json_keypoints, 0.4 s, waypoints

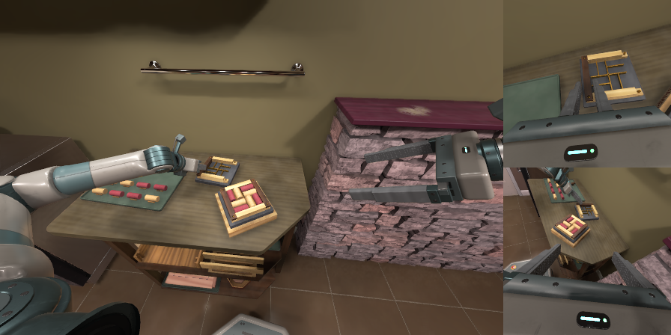R 475 -167 1097, 35 68 -65, 92 -39 8, 128. L 638 386 869, 71 0 -71, 0 -100 0, 28. Base. Camera 136 21 1367, 73 18 -66, 24 -97 0
{"right": {"points": [433.8, -248.6, 1174.9, 407.4, -138.0, 1091.6, 543.1, -195.9, 1103.2]}, "left": {"points": [553.3, 386.5, 953.4, 638.0, 362.1, 868.6, 638.1, 410.3, 868.4]}, "base": [0.0, 0.0, 0.000]}

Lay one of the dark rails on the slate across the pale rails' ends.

{"right": {"points": [433.4, -248.6, 1175.1, 407.0, -138.0, 1091.7, 542.7, -195.9, 1103.4]}, "left": {"points": [552.9, 385.6, 950.6, 637.4, 375.2, 865.5, 637.5, 395.4, 865.4]}}
